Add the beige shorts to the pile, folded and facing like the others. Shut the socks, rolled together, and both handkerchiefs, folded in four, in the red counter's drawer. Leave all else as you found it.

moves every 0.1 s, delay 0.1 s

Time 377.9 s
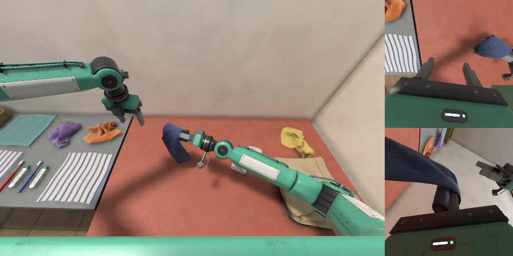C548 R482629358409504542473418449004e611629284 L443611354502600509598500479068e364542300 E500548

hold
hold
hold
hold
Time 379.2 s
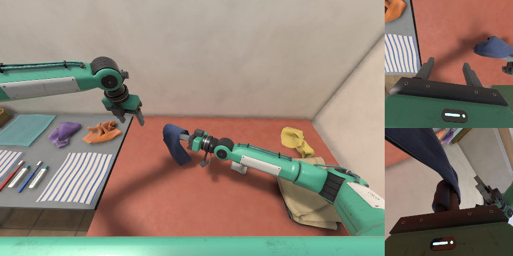C548 R482630357409504542460460417004e615620291 L443611354502600509598500479068e364542300 E500548

R500498499538498483500
R500500499538498483500
R500499499539498483500
R501499498538498483500
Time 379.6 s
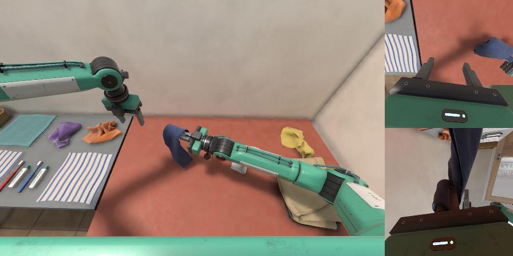C548 R482629357409504542460522411004e615620291 L443611354502600509598500479068e364542300 E500548

R501499498538498483500
R501499499539498483500
R500499499539498483500
R500499499538498483500
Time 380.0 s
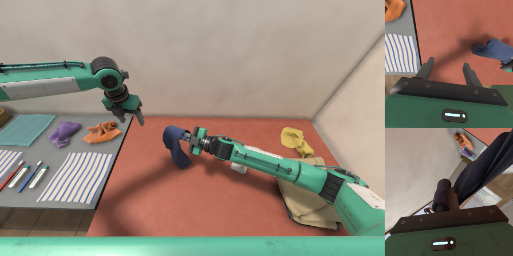C548 R482629357409503541475575439004e615620291 L443611354502600509598500479068e364542300 E500548

R500499499538499483500
R501499499538498483500
R501499499538498483500
R501499499538498483500
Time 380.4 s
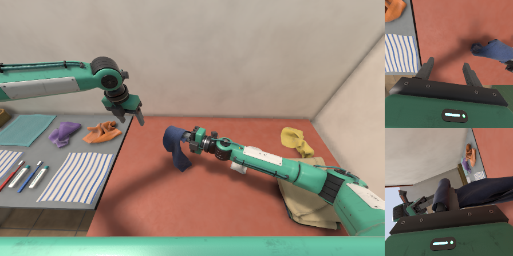C548 R482629357409504541499599489004e614620291 L443611354502600509598500479068e364542300 E500548

R500499499539498483500
R500499499536498484500e495512492
R500500499533499485500
R501499499531500486500e504486512
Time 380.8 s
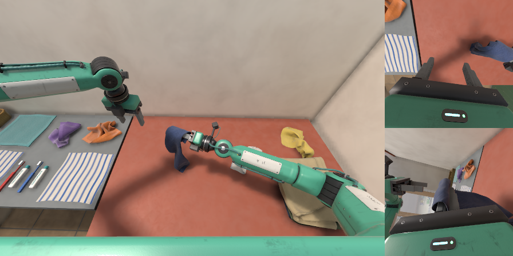C548 R482629357409504541523588542004e614622290 L443611354502600509598500479068e364541300 E500548

R501498499533499485500e504485512
R501498499536498484500
R499499497530498486500
R500498498524499489500
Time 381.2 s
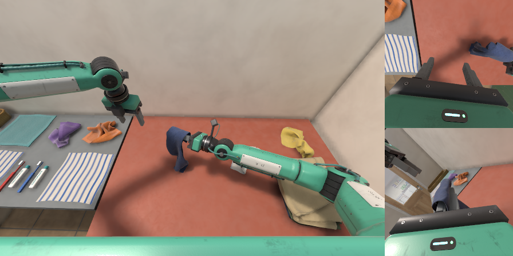C548 R482629358409503542538550578004e615619292 L443611354502600509598500479068e364542300 E500548

R500498498514500494500
hold
hold
hold
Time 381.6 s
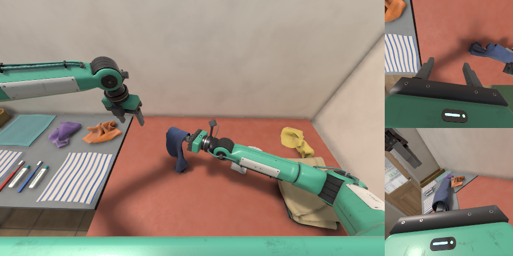C548 R482629358409504542541534585004e614621290 L443611354502600509598500479068e364542300 E500548

hold
hold
R500499498
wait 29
R501495499502500502500
R501490499503500504500
R501484499503500507500e502490508
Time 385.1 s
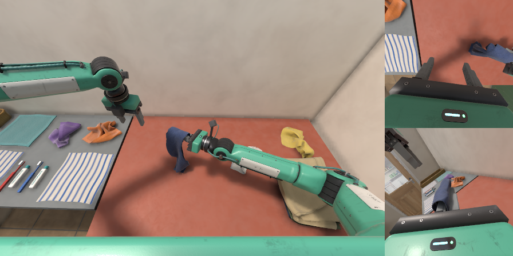C548 R482629357409502542540533585004e614621291 L443611354502600509598500479068e364542300 E500548

R501480498504499509500e501494506
R502479498505500510500e499498503
R502479498505500510500e498501501
R501483498504500508500e497502500
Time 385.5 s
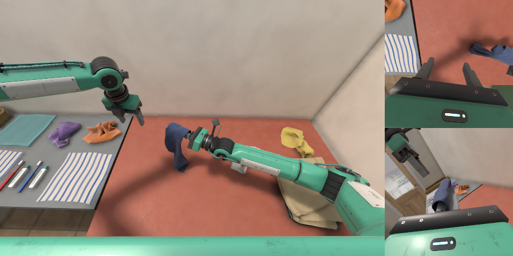C548 R483621357410489542536533587004e615619292 L443611354502600509598500479068e364542300 E500548

R501488499503500506500e497503500
R501493499e498501500
Re499499501
hold
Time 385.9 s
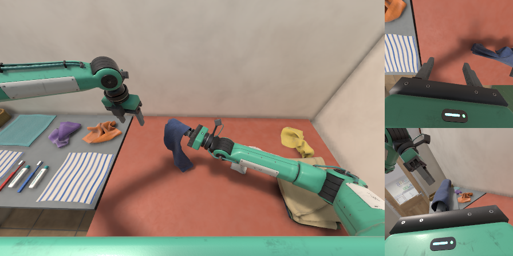C548 R483616357411479541533533588004e614620291 L443611354502600509598500479068e364542300 E500548

hold
hold
hold
R500499499494498503500
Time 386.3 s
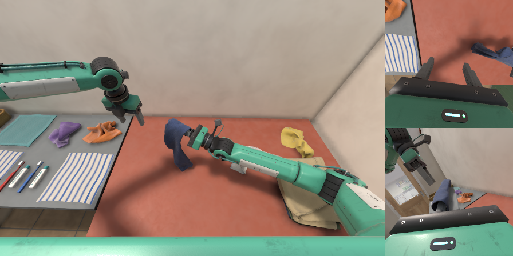C548 R483616357411479541533533588004e614621291 L443611354502600509598500479068e364542300 E500548

R500499499486497506500
R501499499479495510500
R501499498473494513500
R501499499470493514500
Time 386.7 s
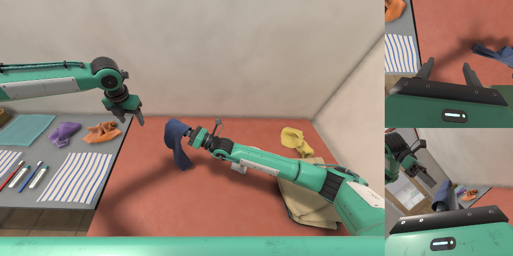C548 R483616357411479541526551582004e615619293 L443611354502600509598500479068e364542300 E500548

R500499499470493513500
R500498499470493513500
R500499498470493514500
R500499499469493514500
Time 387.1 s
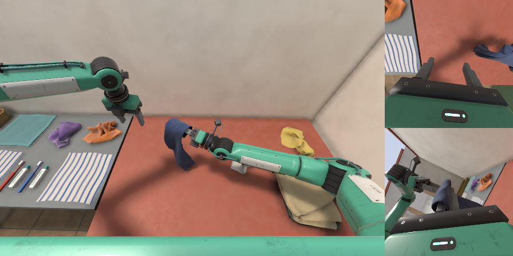C548 R483616357411479541507582557004e616614296 L443611354502600509598500479068e364542300 E500548

R501499499470493514500
R501498499470493514500
R501499499469493514500
R500499498470493513500
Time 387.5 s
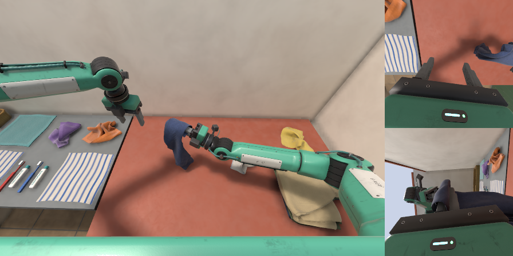C548 R483616357411479541481598509004e616609300 L443611354502600509598500479068e364542300 E500548

R500499498470494513500
R500499499470494514500
R501499499469493514500
R501498499470493514500
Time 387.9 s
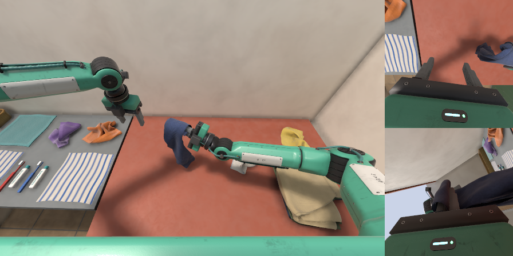C548 R483616357411479541463585463004e616605302 L443611354502600509598500479068e364542300 E500548

R501498499470493514500
R500499499469493514500e498490508
R500499498470493514500
R500499498469494514500
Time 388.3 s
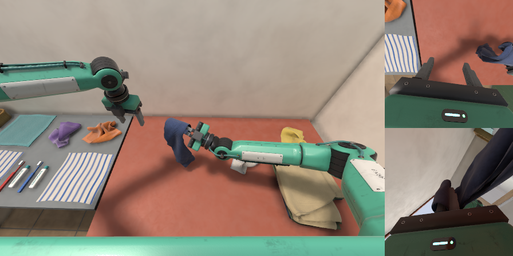C548 R483616357411479541455551427004e616601305 L443611354502600509598500479068e364542300 E500548

R500499499470494513500
R501498499470493514500
R501499499470493514500e497490507
R500500499469493514500
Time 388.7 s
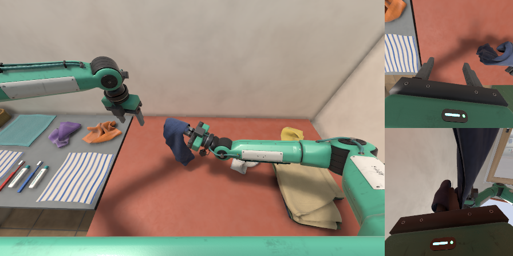C548 R483616357411479541457504410004e616599306 L443611354502600509598500479068e364542300 E500548

R500498499469493514500
R500499498470493514500
R501499498471494513500
R501499499476495511500
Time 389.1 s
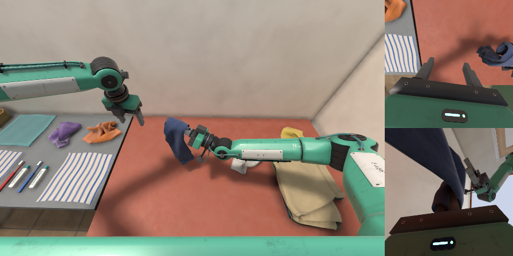C548 R483616357411479541471456415004e616597308 L443611354502600509598500479068e364542300 E500548

R500499499482496508500
R500499499491498504500
R500499499497499501500
hold
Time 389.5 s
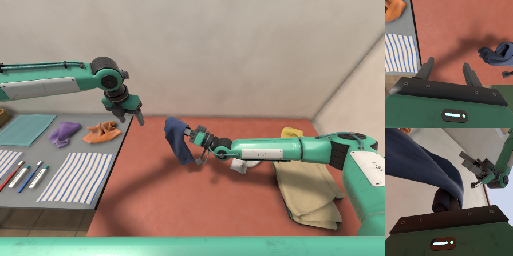C548 R483616357411479541483432429004e615596308 L443611354502600509598500479068e364542300 E500548

hold
hold
hold
hold
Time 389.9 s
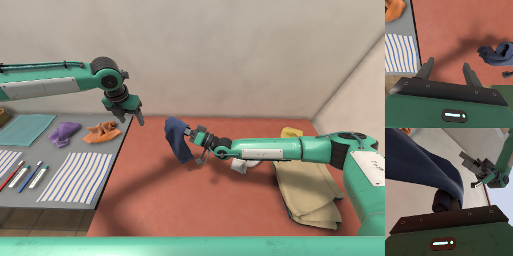C548 R483616357411480541483431429004e615596309 L443611354502600509598500479068e364542300 E500548

hold
hold
hold
hold
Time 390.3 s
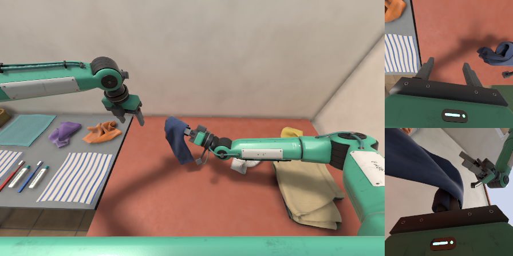C548 R483616357411480541483431429004e615596309 L443611354502600509598500479068e364542300 E500548

hold
R500502499499500498500
R499506501498499495500
R499510502496498492500
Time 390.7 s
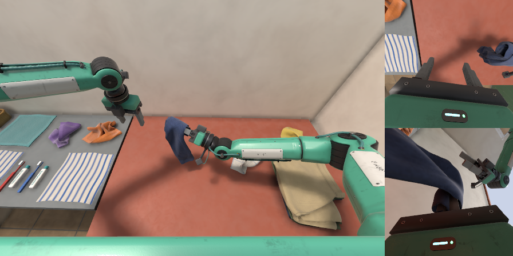C548 R483617357411481541482431430004e616596309 L443611354502600509598500479068e364542300 E500548

R499514503495498489500e499486507
R501515503495498487500
R502516503495497487500
R504515502494497488500
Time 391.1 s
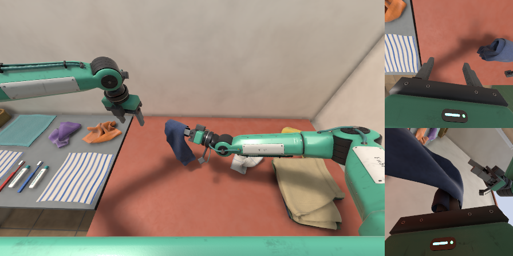C548 R482622359408494539475430433004e616591311 L443611354502600509598500479068e364542300 E500548

R505515501494498488500
R505512500496499490500
R505508500497499493500
R503503499498499496500
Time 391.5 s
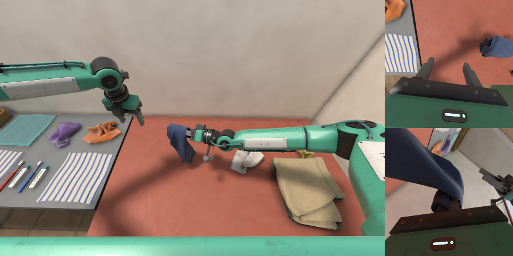C548 R484630360408515535464430438004e616586312 L443611354502600509598500479068e364542300 E500548

hold
R500499498
hold
hold
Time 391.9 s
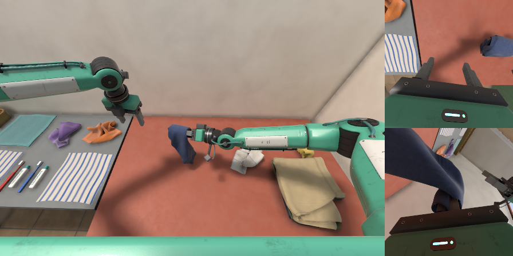C548 R485631360408519534463431438004e617585312 L443611354502600509598500479068e364542300 E500548

R500499498
hold
R499499498
hold
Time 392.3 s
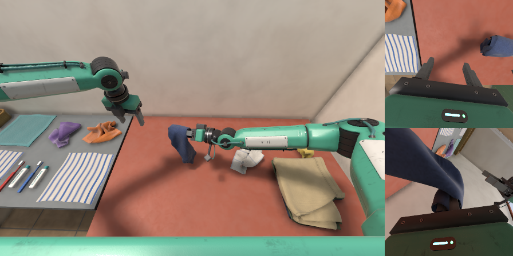C548 R485631360408519534463431438004e617585312 L443611354502600509598500479068e364542300 E500548

R499499497
hold
hold
hold
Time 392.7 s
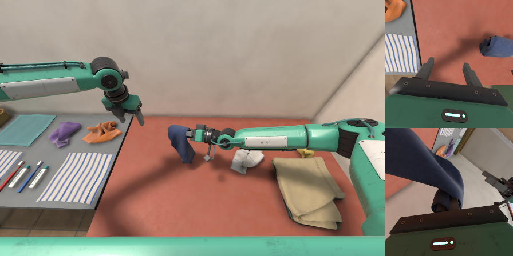C548 R484631360408519534463431438004e617585312 L443611354502600509598500479068e364542300 E500548

hold
hold
R500499499493502502500
R500499499486504505500e499500501
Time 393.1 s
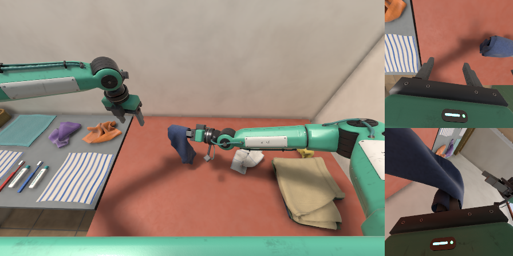C548 R484631360408519534463431438004e617585312 L443611354502600509598500479068e364542300 E500548

R500498498478505509500
R500498498471506511500e500503499
R501499498468507512500
R500498498468507512500
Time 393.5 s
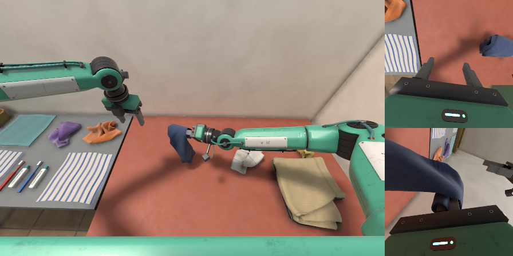C548 R484631360408519534467414460004e617586311 L443611354502600509598500479068e364541300 E500548

R500499498468507512500
R500499498467507512500e499502500
R500499498467507512500
R499498498468507512500
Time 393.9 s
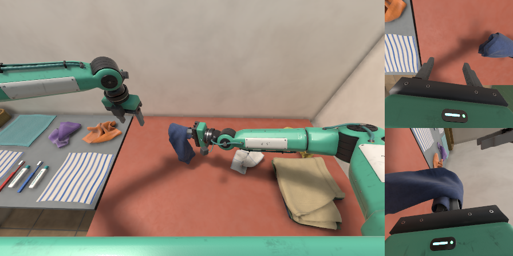C548 R484631360408519535485402514004e617588310 L443611354502600509598500479068e364542300 E500548

R499499497468507512500e498503500
R500498497468507512500
R500498498468507511500e499501500
R500499498468507511500e499501500
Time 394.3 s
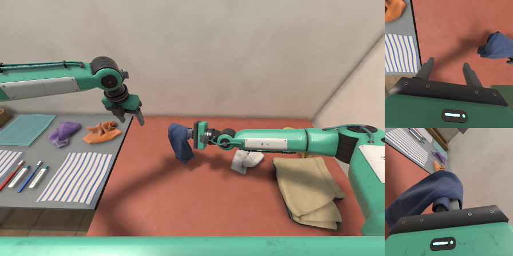C548 R484631360408519535506419558004e618590310 L443611354502600509598500479068e364542300 E500548

R499499497468507512500e499502500
R499499497467507512500e499503500
R499498498468507512500e499502500
R500498498469506512500e499502500
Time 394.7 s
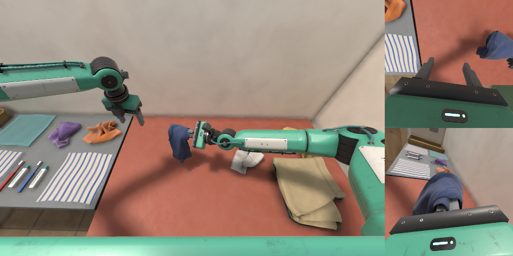C548 R484631360408519535524458587004e618590310 L443611354502600509598500479068e364542300 E500548

R500498497474505510500e499502500
R500498498481504507500
R499498498490503504500
R499499497497501501500
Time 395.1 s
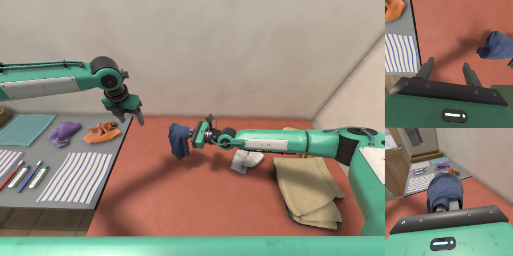C548 R484631360408519534534497594004e618591309 L443611354502600509598500479068e364541300 E500548

hold
hold
hold
hold
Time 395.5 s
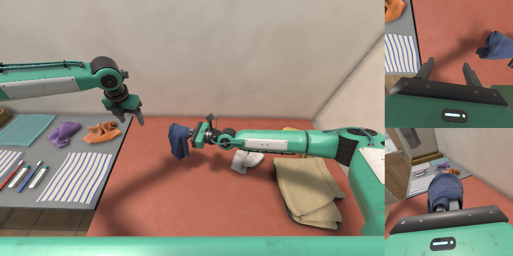C548 R484631360408519534535500594004e618591309 L443611354502600509598500479068e364541300 E500548

hold
R499497497
hold
R500498498
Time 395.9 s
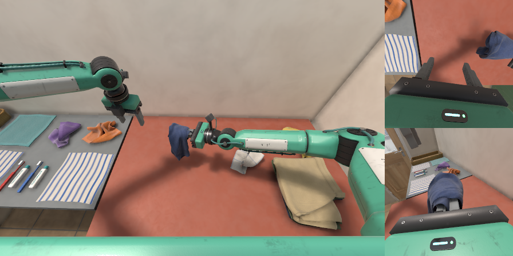C548 R484631360408519534535500594004e618591309 L443611354502600509598500479068e364541300 E500548

hold
hold
hold
hold
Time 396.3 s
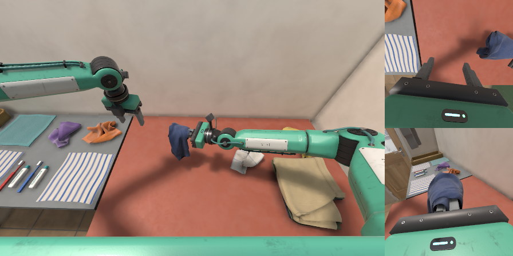C548 R484630360408519534535500594004e618591309 L443611354502600509598500479068e364541300 E500548

hold
hold
hold
hold
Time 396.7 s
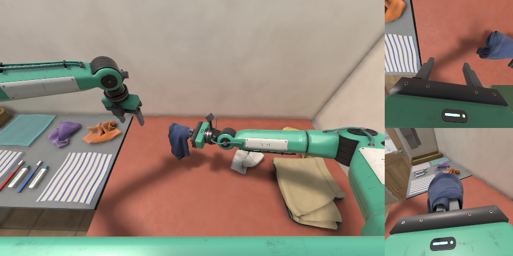C548 R484630360408519534535500594004e618591309 L443611354502600509598500479068e364541300 E500548

hold
hold
hold
hold
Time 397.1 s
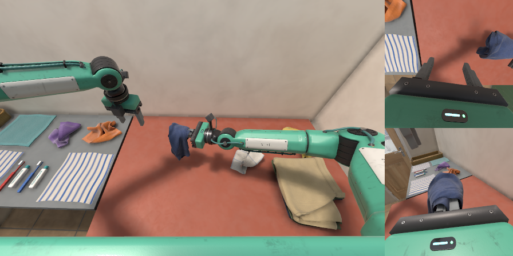C548 R484630360408519534535500594004e618591309 L443611354502600509598500479068e364541300 E500548

hold
hold
hold
hold
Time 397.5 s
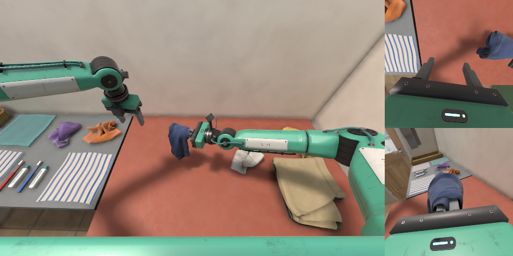C548 R484630360408519534535500594004e618591309 L443611354502600509598500479068e364541300 E500548

hold
hold
hold
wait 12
R499498497493502503500
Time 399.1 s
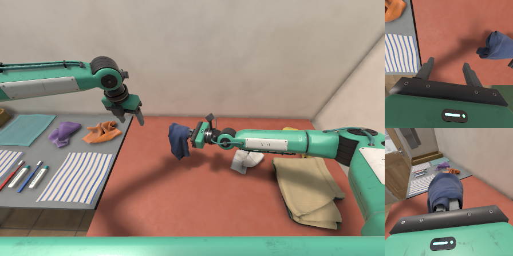C548 R484630360408519534535500594004e618591309 L443611354502600509598500479068e364541300 E500548

R499498497486503505500
R500499497481504507500
R499499498479505508500e500529485
R499498498477505509500
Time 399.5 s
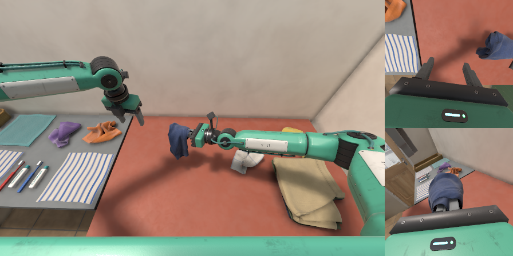C548 R484631360408519535538523590004e618594307 L443611354502600509598500479068e364542300 E500548

R500498497474506510500
R500498497470506511500
R499498498468507512500
R499499498468507512500
